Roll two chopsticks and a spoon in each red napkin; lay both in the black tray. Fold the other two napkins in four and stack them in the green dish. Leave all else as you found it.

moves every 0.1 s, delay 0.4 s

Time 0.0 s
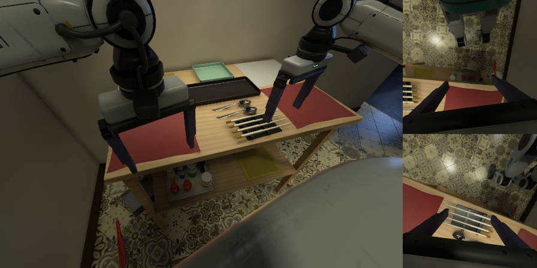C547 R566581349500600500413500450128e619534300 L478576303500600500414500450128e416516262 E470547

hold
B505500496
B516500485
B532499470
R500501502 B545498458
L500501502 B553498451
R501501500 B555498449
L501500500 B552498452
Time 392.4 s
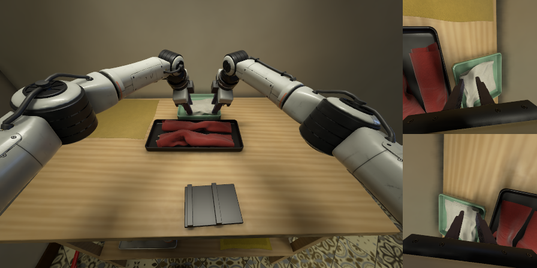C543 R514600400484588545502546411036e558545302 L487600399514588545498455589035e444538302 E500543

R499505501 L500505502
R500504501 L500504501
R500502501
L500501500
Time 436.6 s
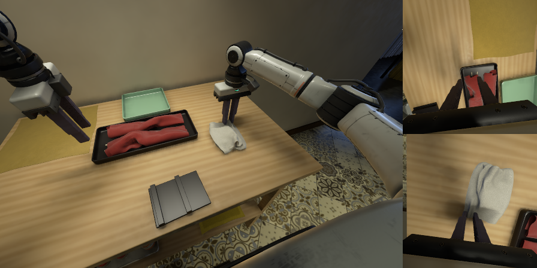C545 R528609373500600500407500464018e580552320 L417580329501599512464490593045e387520252 E480546

R503505501500501499497
R504505501
hold
R504505501
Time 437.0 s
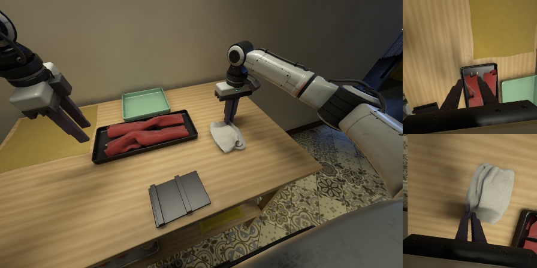C545 R529609374499600500407499463009e580552320 L417580329501599512464490593045e387520252 E480546

hold
R503504500
hold
hold
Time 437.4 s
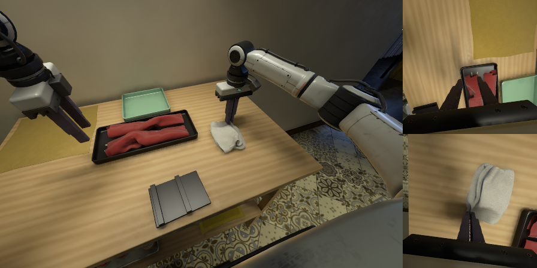C545 R529609374499600500407499464003e581552320 L417580329501599512464490593045e387520252 E480546

R501502500
R502503500
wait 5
R501502500
hold
R501501500
hold
hold
hold
hold
R500501500500499500497
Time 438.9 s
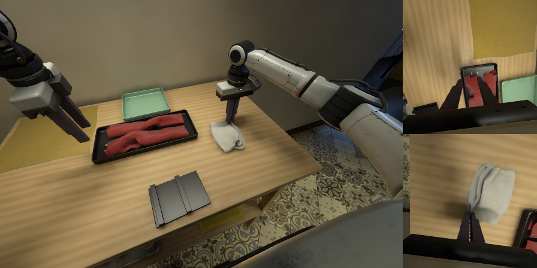C546 R530609374500600500407500464003e581552319 L417580329501599511464490593045e387520252 E480546

hold
R500500500500500500500
hold
R500499500
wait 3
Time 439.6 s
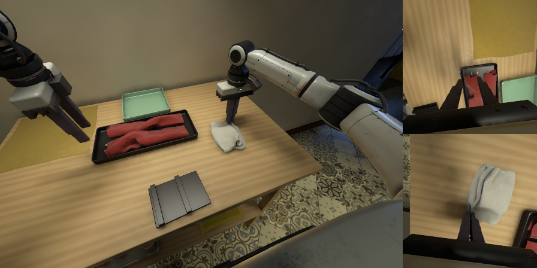C546 R530609374500600500407500464003e581552319 L417580329501599511464490593045e387520252 E480546

R500497500
R500493500
R501488499
R501484497
R502481495
R502481494
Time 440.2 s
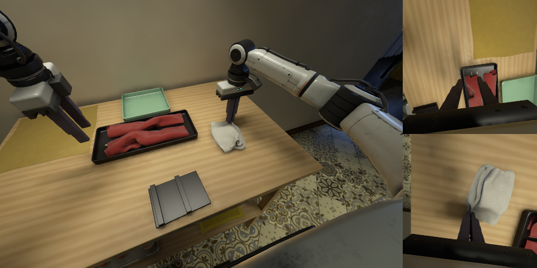C546 R530607374500600500407500464003e581551319 L417580329501599511464490593045e387520252 E480546

R503481493
R503482493
R503482493
R502484493e505487500
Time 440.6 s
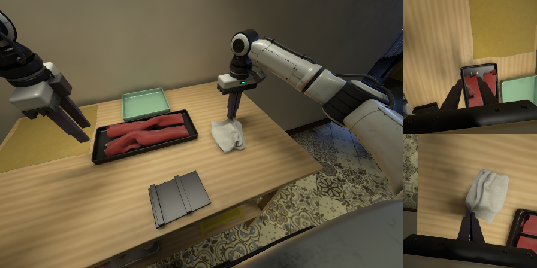C546 R531599372500600500407500464003e582548319 L417580329501599511464490593045e387520252 E480546

R502488495e505486500
R501492497e504492499
hold
hold
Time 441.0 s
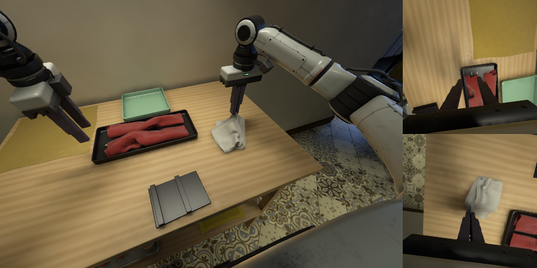C546 R532592369500600500407500464003e585545319 L417580329501599511464490593045e387520252 E480546

hold
R500500500
R500499499
R500497498
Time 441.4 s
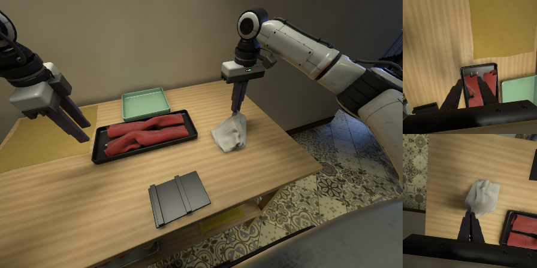C546 R532590368500600500407500464003e586543319 L417580329501599511464490593045e387520252 E480546

R501493497501500500500
R501487494502500501500e509491497
R501482491503500501500e513487495
R501479489503500501500e513487495
R501478488503500501500e512486494
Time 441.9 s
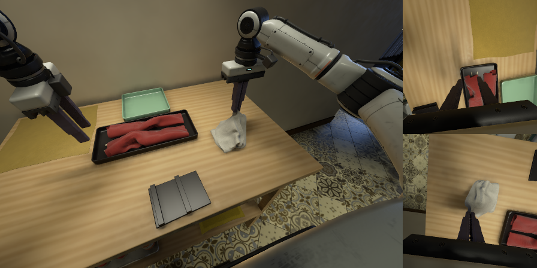C546 R532589367500600500407500464003e586542319 L417580329501599511464490593045e387520252 E480546

R501478489503500502500e512485494
R501478489503500502500e511487494
R501478489503500501500e508486495
R501478489503500501500e507484495
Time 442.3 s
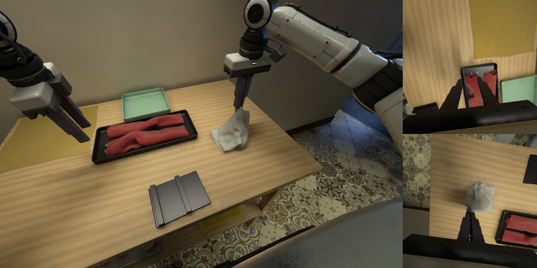C546 R533580363498600506407500464003e591536317 L417580329501599511464490593045e387520252 E480546

R501477489503500501500
R501478490503500501500
R500477493504500502500e504488496
R499476495505500502500e507483493
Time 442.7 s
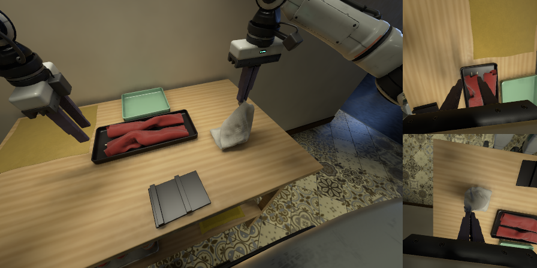C546 R533570358496599511407500464003e596530314 L417580329501599511464490593045e387520252 E480546

R499475496505500502500
R498475496505500503500
R498475497506500503500
R499475498506500502500
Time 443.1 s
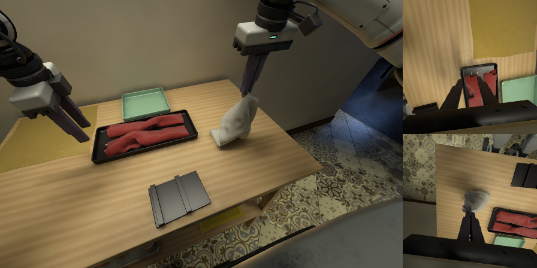C546 R533560355494598518407501464003e599525312 L417580329501599511464490593045e387520252 E480546

R499475497506500502500e503488495
R498475497506500502500e504485493
R499475497506500502500e503485493
R498475497506500503500
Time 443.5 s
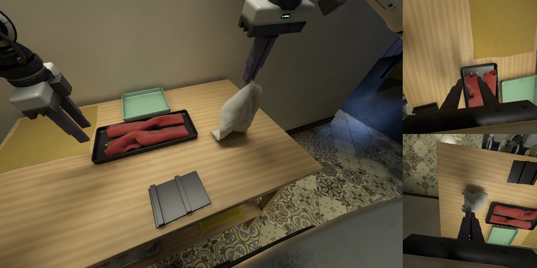C546 R533550353490596525407500464003e600522310 L417580329501599511464490593045e386520252 E480546

R498475497506500503500
R499475497505500502500
R499475497505500502500e500488495
R499478497505500502500e503486492
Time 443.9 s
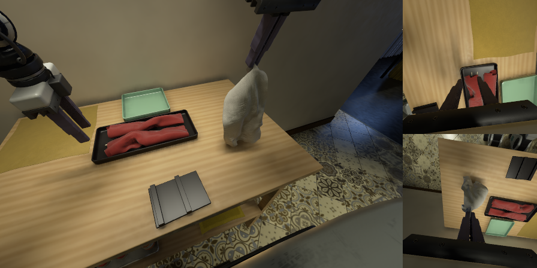C546 R532539352487593534407500464003e601516308 L417580329501599511464490593045e387520252 E480546

R499483498504500501500
R499489499503500501500
hold
R500499500
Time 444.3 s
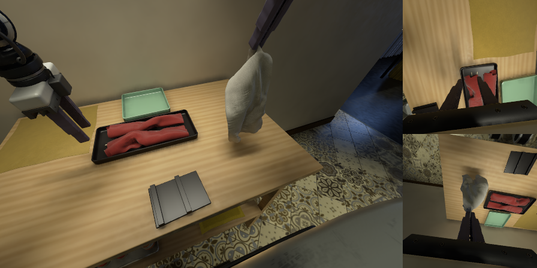C546 R531528351484590541407500464003e601512306 L417580329501599511464490593045e387520252 E480546

hold
hold
hold
hold
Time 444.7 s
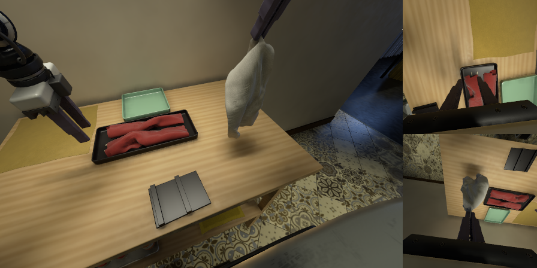C546 R531525350483588545407500464003e602509305 L417580329501599511464490593045e387520252 E480546

hold
hold
hold
hold
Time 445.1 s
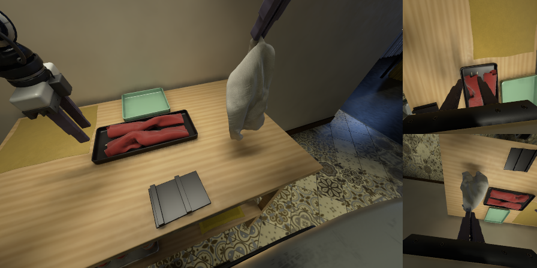C546 R531525350483588544407500464003e602509305 L417580329501599511464490593045e387520252 E480546

hold
hold
hold
hold
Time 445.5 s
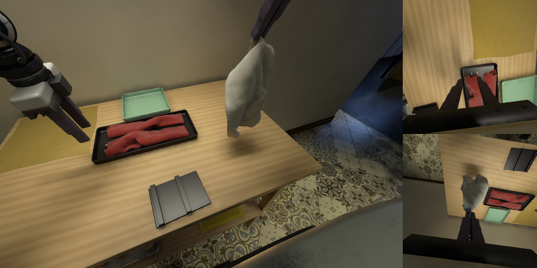C546 R531525350483588544407500464003e602509305 L417580329501599511464490593045e387520252 E480546

hold
hold
hold
hold
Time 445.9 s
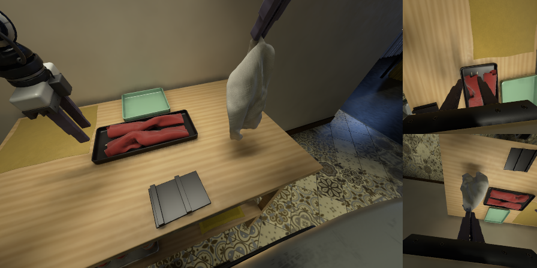C546 R531525350483588544407500464003e602509305 L417580329501599511464490593045e387520252 E480546

hold
hold
hold
hold
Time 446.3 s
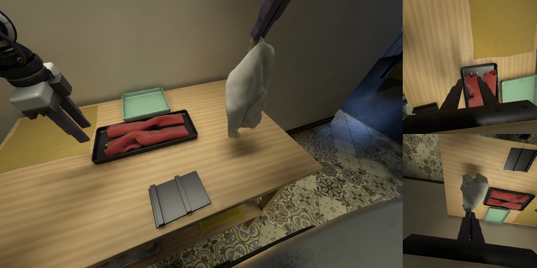C546 R531525350483588544407500464003e602509305 L417580329501599511464490593045e387520252 E480546

hold
hold
hold
hold
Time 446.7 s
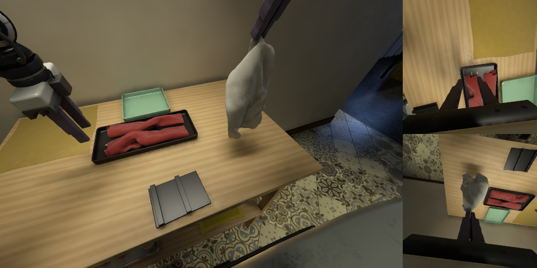C546 R531525350483588544407500464003e602509305 L417580329501599511464490593045e387520252 E480546

hold
hold
hold
L505498500500500499500
